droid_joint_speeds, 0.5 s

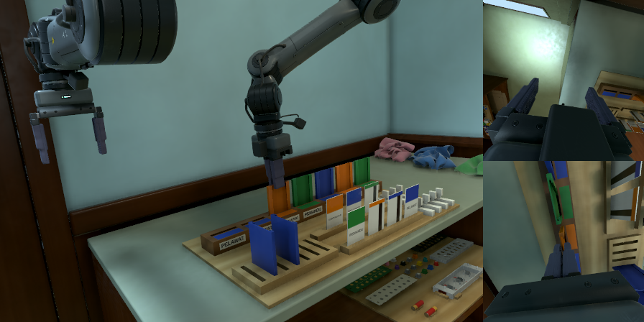R joints 46 21 -84 66 -64 -35 36, 426 -149 117, 0 -8 -100, -100 0 0, 7. L joints 16 1 3 83 2 -100 -5, 526 277 259, 0 0 -100, 0 -100 0, 94. Torso joints 691. Base. Camera -225 380 349, 82 -54 -20, -56 -82 -9

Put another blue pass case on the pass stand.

[0.01, 0.06, 0.05, 0.27, -0.20, -0.09, 0.21, 0.84, 0.00, 0.00, 0.00, 0.00, 0.00, 0.00, 0.00, 0.00, 0.000, 0.000, 0.000, 0.000]
